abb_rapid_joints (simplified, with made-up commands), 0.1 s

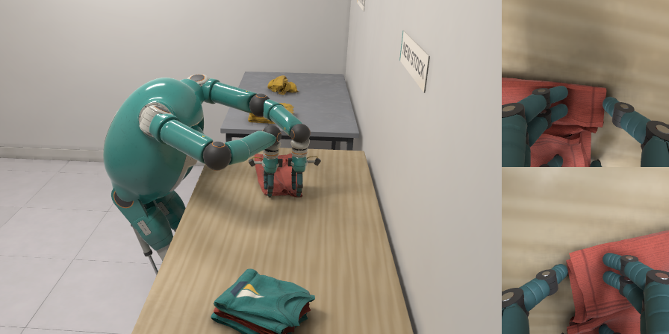R joints 92 55 -66 106 -94 86 145, 475 -110 22, -3 8 -100, -27 96 8, 40, tips 0 -29 145, 12 28 147, -12 28 147. L joints 113 9 -79 39 -90 86 -21, 583 -86 24, -1 3 -100, 28 -96 -3, 40, tips 0 29 146, 12 -28 147, -12 -28 147. Torso joints 406. Base. Camera 863 -2032 945, -22 90 -39, 97 24 1
T_ROB_R: MoveAbsJ [91.9,55.0,-66.2,105.7,-94.5,85.9,144.5], v10, fine, tool0;
T_ROB_R: g_MoveTo 39.8;
T_ROB_R: Set_thumb [0.0,-29.1,145.3];
T_ROB_R: Set_index [11.5,27.7,146.7];
T_ROB_R: Set_middle [-11.5,27.8,146.5];
T_ROB_L: MoveAbsJ [112.8,9.1,-78.9,38.6,-89.9,85.9,-20.6], v10, fine, tool0;
T_ROB_L: g_MoveTo 39.7;
T_ROB_L: Set_thumb [0.0,28.9,145.6];
T_ROB_L: Set_index [11.5,-27.9,146.8];
T_ROB_L: Set_middle [-11.5,-27.9,146.6];
Set_torso [406.4];
Set_base [0.0,0.0,0.0];

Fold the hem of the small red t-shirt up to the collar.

T_ROB_R: MoveAbsJ [91.6,54.8,-66.4,105.6,-94.9,85.5,144.5], v30, fine, tool0;
T_ROB_R: g_MoveTo 40.0;
T_ROB_R: Set_thumb [0.0,-29.0,145.0];
T_ROB_R: Set_index [11.5,27.8,146.6];
T_ROB_R: Set_middle [-11.5,28.0,146.5];
T_ROB_L: MoveAbsJ [112.5,8.9,-79.0,38.3,-90.0,85.6,-20.8], v30, fine, tool0;
T_ROB_L: g_MoveTo 40.0;
T_ROB_L: Set_thumb [0.0,29.2,145.8];
T_ROB_L: Set_index [11.5,-28.0,146.5];
T_ROB_L: Set_middle [-11.5,-27.8,146.5];
